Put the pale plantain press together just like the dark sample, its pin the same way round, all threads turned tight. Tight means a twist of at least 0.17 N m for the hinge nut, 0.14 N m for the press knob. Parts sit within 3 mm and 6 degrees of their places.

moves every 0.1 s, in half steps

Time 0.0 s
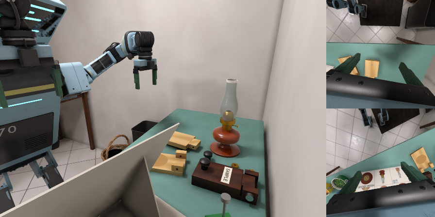C519 R418527361499600500561500579110e358493319 L478544474500600500562500579110e429506532

hold
R500494500e507508496 L500494500
R499478502e519516492 L498480501e503490503
R499462502499500498500e526510495 L498462501499500498500e506480505
R498448501e523500500 L500450500e503466503
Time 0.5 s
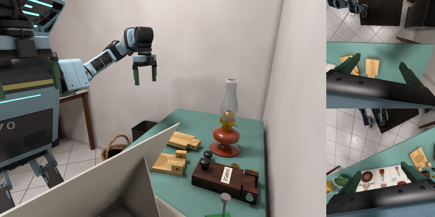C519 R418520361501600500561500579110e361495318 L478538474501600499562500579110e430504532

R498442501e521490508 L500442500e500454500
R498450501e515484510 L500448500500500500500e500454500
R500458500e507476508 L500456500e499456502
R502464499e500468508 L500464500e501458502
R502472499e496466507 L502472499e501458502
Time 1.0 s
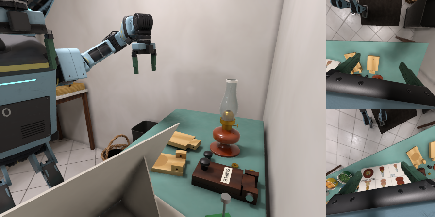C519 R418508361500600500562500579110e364489320 L478525474501600499561500579110e430491532

R504488499501500502500e495478504 L501486498501500502500e504468501
R503502497 L501500498e506488498
hold
hold
hold
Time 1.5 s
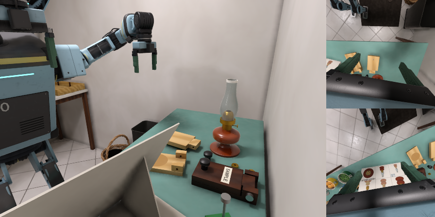C519 R418508361499600500562500579110e363487320 L478525474500600500561500579110e430488532

hold
B503500502
B512501509
B525503519
B538506529
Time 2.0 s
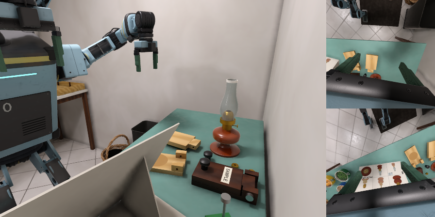C519 R426507361500600500558500581110e370487318 L481524476501600500558500581110e432487532

B549507536
B557508541
B561509545
B562510547
B560510546
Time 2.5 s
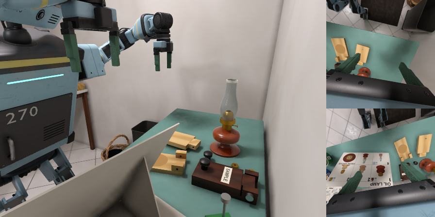C519 R465507362500600500544500590110e415487312 L501524485500600500544500590110e442488532

B556509543
B549507537
B540506530
B528504521
B515502511
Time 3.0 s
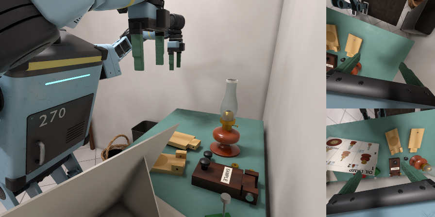C519 R493508367499600500534500594110e451487312 L515525493500600500534500594110e450487534

hold
hold
hold
hold
hold
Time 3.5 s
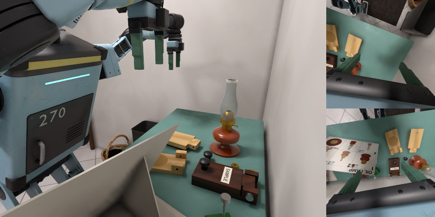C519 R492507367500600500534500594110e452487312 L514524494500600500534500594110e450487534

hold
hold
hold
R516520485500510500460e492496488
R536544466500522500460e484492475
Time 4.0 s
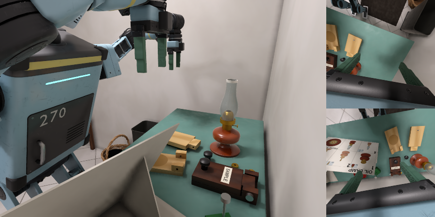C519 R495510365500600500539501592098e452486311 L514525494500600500534500594110e450487534

R554562449500536500460e479486473
R563570438500546500464e487498477
R568576434500554500500e498522480
R571578435501558498500
R571578435499562498500
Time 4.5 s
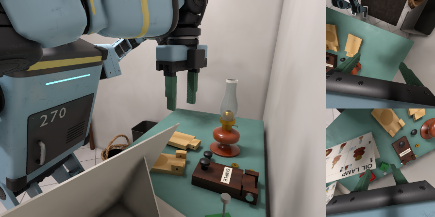C519 R512530349499600500576500564055e451489305 L514524494500600500534500594110e450488534

R566580435499566498500
R563582438499566498500
R561586438499568498500
R560590443499572498500
R556592448501572498500
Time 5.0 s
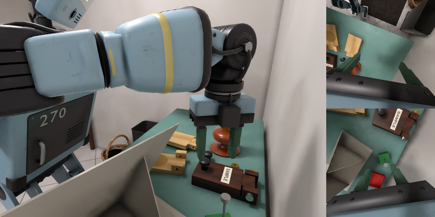C519 R528553332500600500600500505055e456502306 L514524493501600500534500594110e450488534

R540582459501564498500
R526566474499552498500
R513536488500532500500
hold
R501500502
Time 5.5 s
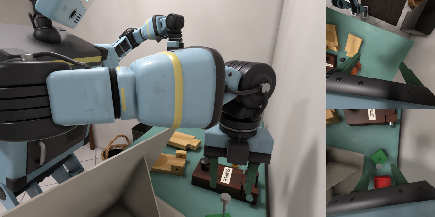C519 R533565327500600500596500473055e458511309 L514524494501600500534500594110e450488534

hold
R498502501 L499504498500502500500
R494512502 L499518490500514500500
R490522503498498499500 L496536480500530500500
R492528502 L487556477500546500500
